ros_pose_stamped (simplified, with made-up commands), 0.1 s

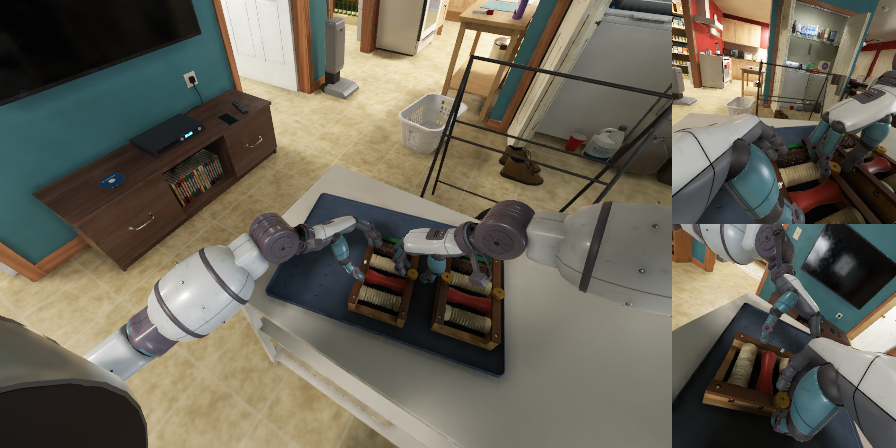R 588 -16 857, -1 0 -100, 26 97 0, 31, tips 21 32 153, 33 84 155, 9 83 154. L 584 106 863, 2 -67 -75, -99 7 -9, 84, tips 21 -6 154, 34 -110 155, 9 -110 154. Camera 171 28 1472, 61 23 -76, 36 -93 0
right_pose: {position: {x: 0.5885, y: -0.0164, z: 0.8567}, orientation: {x: -0.129, y: -0.992, z: 0.001, w: 0.003}}
right_gripper: {position: 0.0308}
right_thumb: {thumb_x: 0.0208, thumb_y: 0.0324, thumb_z: 0.1532}
right_index: {index_x: 0.0333, index_y: 0.0840, index_z: 0.1547}
right_middle: {middle_x: 0.0086, middle_y: 0.0833, middle_z: 0.1539}
left_pose: {position: {x: 0.5838, y: 0.1059, z: 0.8630}, orientation: {x: 0.624, y: -0.695, z: 0.273, w: 0.229}}
left_gripper: {position: 0.0835}
left_thumb: {thumb_x: 0.0214, thumb_y: -0.0061, thumb_z: 0.1538}
left_index: {index_x: 0.0336, index_y: -0.1099, index_z: 0.1548}
left_middle: {middle_x: 0.0094, middle_y: -0.1102, middle_z: 0.1543}

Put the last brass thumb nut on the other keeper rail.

right_pose: {position: {x: 0.5898, y: -0.0206, z: 0.8796}, orientation: {x: -0.138, y: -0.990, z: -0.002, w: 0.002}}
right_gripper: {position: 0.0454}
right_thumb: {thumb_x: 0.0209, thumb_y: 0.0237, thumb_z: 0.1532}
right_index: {index_x: 0.0333, index_y: 0.0927, index_z: 0.1547}
right_middle: {middle_x: 0.0086, middle_y: 0.0930, middle_z: 0.1545}
left_pose: {position: {x: 0.5886, y: 0.0994, z: 0.8826}, orientation: {x: 0.618, y: -0.706, z: 0.266, w: 0.222}}
left_gripper: {position: 0.0729}
left_thumb: {thumb_x: 0.0214, thumb_y: -0.0117, thumb_z: 0.1532}
left_index: {index_x: 0.0336, index_y: -0.1022, index_z: 0.1542}
left_middle: {middle_x: 0.0094, middle_y: -0.1015, middle_z: 0.1543}
